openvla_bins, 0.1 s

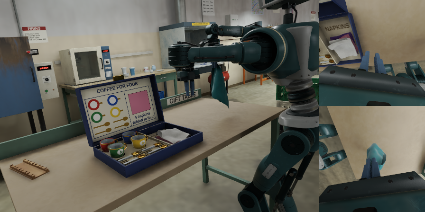R 327 -238 1377, 12 97 21, -69 -7 72, 2. L 161 -66 1220, 11 98 19, 95 -17 28, 16. Base. Camera 449, -10 -97 -24

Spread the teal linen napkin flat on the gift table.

129 125 115 127 129 126 0 127 127 128 126 130 128 37 128 128 128
